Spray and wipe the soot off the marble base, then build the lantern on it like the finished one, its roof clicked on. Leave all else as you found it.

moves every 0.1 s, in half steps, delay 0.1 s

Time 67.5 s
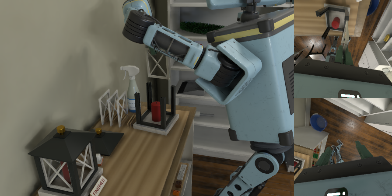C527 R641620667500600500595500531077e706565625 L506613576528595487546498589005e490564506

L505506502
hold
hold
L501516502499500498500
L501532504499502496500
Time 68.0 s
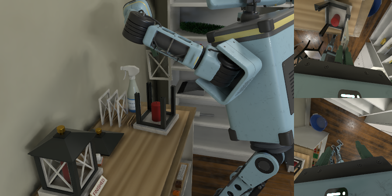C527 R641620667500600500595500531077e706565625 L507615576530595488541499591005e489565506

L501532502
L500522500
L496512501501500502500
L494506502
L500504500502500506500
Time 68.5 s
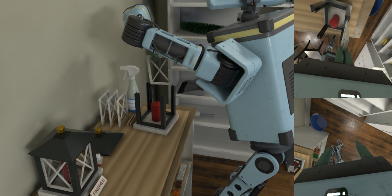C527 R641620667500600500595500531077e706565625 L506621577530594487542499591005e488568507

L507508497504500509500
L511516494504500511500
L511522494504500509500
L506514498
L502504499500500500500
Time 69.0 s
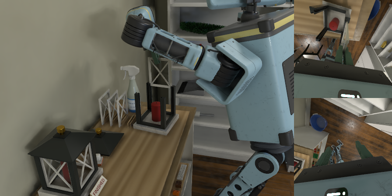C527 R641620667500600500595500531077e706565625 L509625576523597490542499591005e488568505

hold
hold
hold
L500520500
L500546500
L500568500
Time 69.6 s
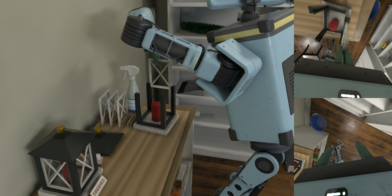C527 R641620667500600500595500531077e706565625 L509628576523597490542499591005e487570505

L500580500e490534508
L502586499e491536510
L502584499e493534509
L502576499
L500562500
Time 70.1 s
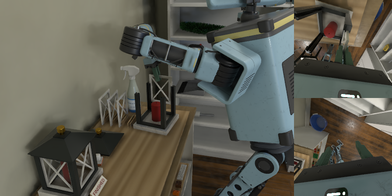C527 R641620667500600500595500531077e706565625 L509649576523597490542499591005e485578507

L500546500
L500528500
L500512500
hold
hold
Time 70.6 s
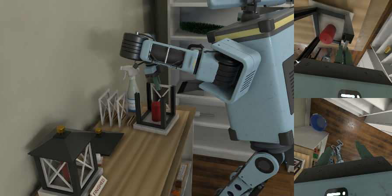C527 R641620666500600500595500531077e706565625 L509658576523597490542499591005e485583509

hold
L499504498499500498521
L499498498
L498494501
L499488503
L496476501
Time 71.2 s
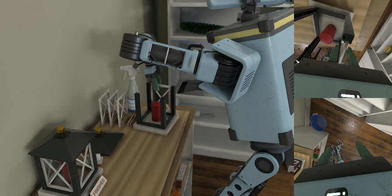C527 R641620667500600500595500531077e706565625 L508658576523597490542499591026e484583509

L491458504
L481436507500502500500e507466495
L475426507501506502500
L470448500503518501500
L463480492505528502500
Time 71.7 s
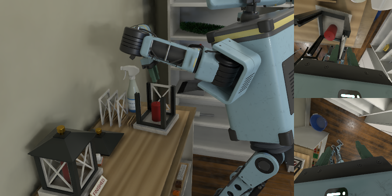C527 R641620667500600500595500531077e706565625 L504643577522597490546499589026e486576507

L460500489505534502500
L460502489505536502500
L462500489505536502500
L462500489506534504500
L462502491506534504500e498498490
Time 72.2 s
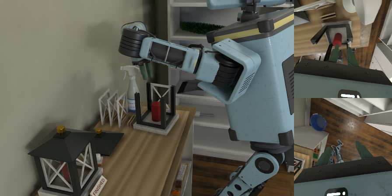C527 R641620667500600500595500531077e706565625 L493642574516598489572496569026e484579504

L460504491505534502500
L460506491505536502500
L462510491505536502500
L462508491507534502500
L462510491507534502500
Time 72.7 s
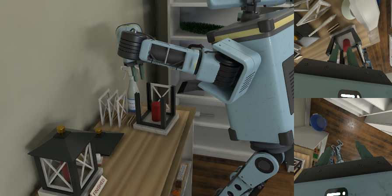C527 R641620667500600500595500531077e706565625 L483644572510599490591495541026e483581501

L464514490506536504500
L465516492506536504500
L465516492505534502500e496506491
L465516492505534502500
L465516492506534504500
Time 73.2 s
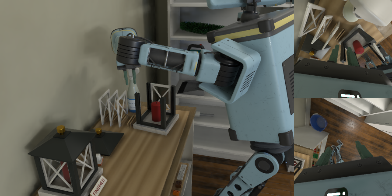C527 R641620667500600500595500531077e706565625 L472648569505600493600496509026e482584498

L465516492508534504500
L465518492507534502500
L467516493505534502500
L474512495503526503500
L483508496503518501500
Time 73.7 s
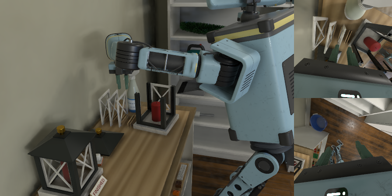C527 R641620667500600500595500531077e706565625 L463652567500600498597499477026e480587494

L493504498
hold
hold
hold
hold
L500516500503500501500
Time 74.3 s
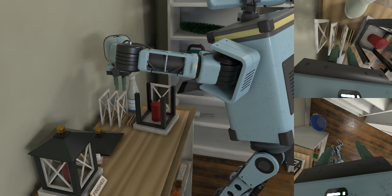C527 R641620667500600500595500531077e706565625 L461653567500600499596500471026e480588494

L501534497504500500500e497510493
L501548497e498514494
L500550500e499520503
L500546500e500520504
L500536500
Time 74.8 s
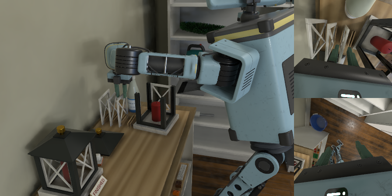C527 R641620667500600500595500531077e706565625 L462665567500600501596500471026e480592494

L500522500
L500506500
hold
L500500500500502500474
L500500500
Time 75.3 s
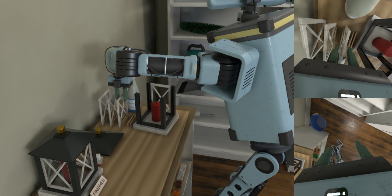C527 R641620667500600500595500531077e706565625 L462667567500600501596500471019e480594494

hold
hold
hold
hold
L500478500
L502454499
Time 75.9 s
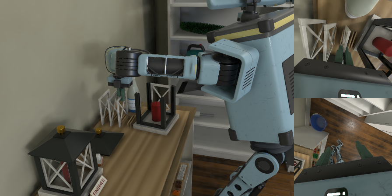C527 R641620667500600500595500531077e706565625 L462666567500600501596500471005e480593494

L508426499502500499500
L514408497e504456482
L521400494502502499500e506450481
L528400494502504499500e508454480
L528398494502504499500e509456484
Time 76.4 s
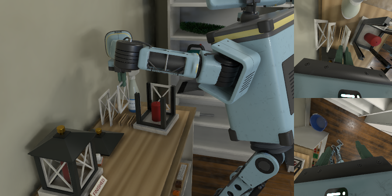C527 R641620667500600500595500531077e706565625 L466641566500600503595501469005e481582489

L530402493501504497500e510460486
L530402493503504497500e510460488
L533402492504506499500
L548414486502506499500
L566428482502504499500
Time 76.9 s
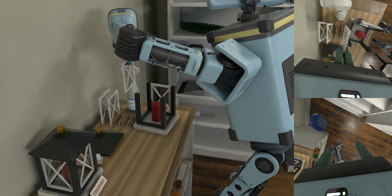C527 R641620667500600500595500531077e706565625 L476615563501600505593501464005e484571484

L583454477501504497500
L595478473503504497500e508484469
L598498472503504497500e507488472
L598510472501504497500e505492479
L596522472501504497500e504494482
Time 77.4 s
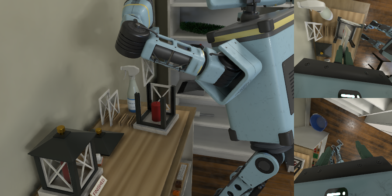C527 R641620667500600500595500531077e706565625 L502609555502600507592501461005e486567477

L589532475501504497500
L570528480501504497500
L546522487501502497500
L523512493
hold
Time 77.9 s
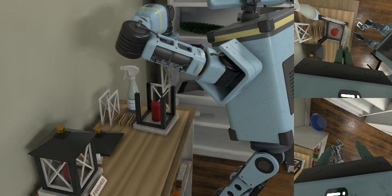C527 R641620667500600500595500531077e706565625 L518615550504600509591500459005e486567475

hold
L501500502
L501502502
L503512501501502502500
L503520501
L503522501501502502500
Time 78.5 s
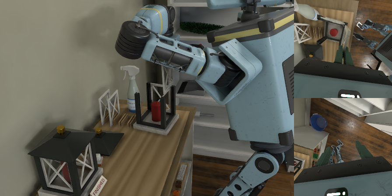C527 R641620667500600500595500531077e706565625 L518617551503600509591501458005e485568476

L500520500
L499514496
L498506494498500501500
L500506500493500503500
L504510509489500504500
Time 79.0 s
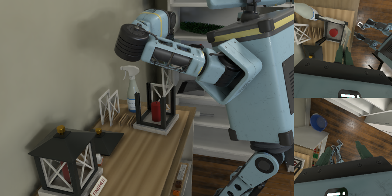C527 R641620667500600500595500531077e706565625 L518621550502600508590501457005e485569477

L504518511489500504500
L504522509491500505500
L504514505
L501504502
hold
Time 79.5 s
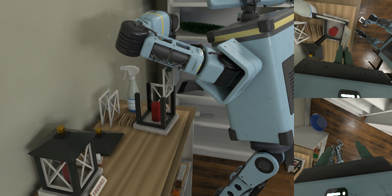C527 R641620667500600500595500531077e706565625 L519625553499600501590501457005e485569484

hold
L500522500e500500500
L500546500
L500566500500500500500
L498578501
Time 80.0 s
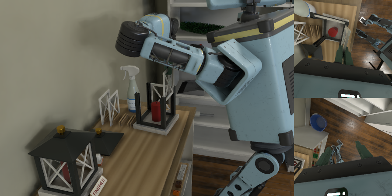C527 R641620667500600500595500531077e706565625 L519632553499600501590501457005e484572485

L499586498
L500584500e490534514
L500574500
L502562499
L502544499
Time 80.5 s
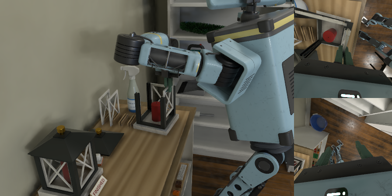C527 R641620667500600500595500531077e706565625 L519654553499600501591501458005e481582489

L499528498
L500512500
hold
L500506500
L500506500499500498500
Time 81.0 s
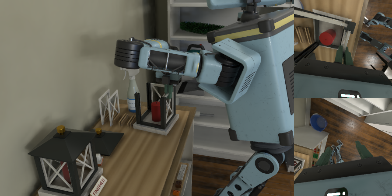C527 R641620666500600500595500531077e706565625 L519659553499600501591501458005e481583489

hold
L500504500499500498521
L500500500
L500492500
L500488500
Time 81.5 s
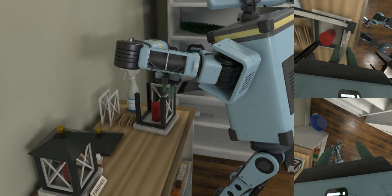C527 R641620667500600500595500531077e706565625 L519659553500600501591500458026e481584489

L500490500
L500476500
L500456500
L494432502e508464486
L484418504500498500500e510460481
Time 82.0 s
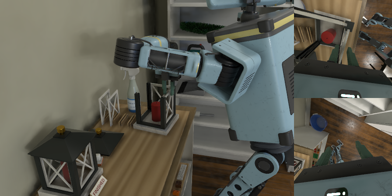C527 R641620667500600500595500531077e706565625 L519653553500600501591500458026e481581487

L454432513500496500500e506474476
L422460521500494500500e503494484
L407484524498494501500e498504488
L400498524500494500500e497510499
L398506525500494500500e496514508
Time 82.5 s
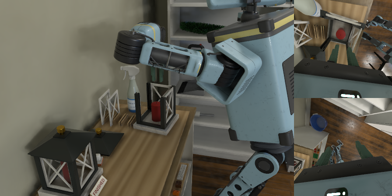C527 R641620667500600500595500531077e706565625 L501638557500600500592500461026e482576483

L400510524500494500500e497512514
L403518526501494502500
L405528525499494503500
L405532525
L407536524500496500500
